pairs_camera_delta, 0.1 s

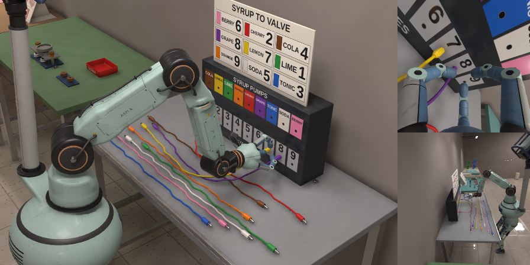R 247 66 1785, 78 -14 61, 61 -10 -79, 30, tips 0 -23 132, 20 12 132, -20 11 133. Base. Camera 1101, 0 -85 -52

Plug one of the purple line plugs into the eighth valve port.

position x=-32 y=-22 z=+15 rotation rx=-2.0 ry=-6.8 rz=-1.3 grip=-1 thumb thumb_x=+0 thumb_y=+0 thumb_z=+1 index index_x=+0 index_y=+0 index_z=+0 middle middle_x=+0 middle_y=+0 middle_z=+0 | base forward=+0 left=+0 turn_left=+0.0
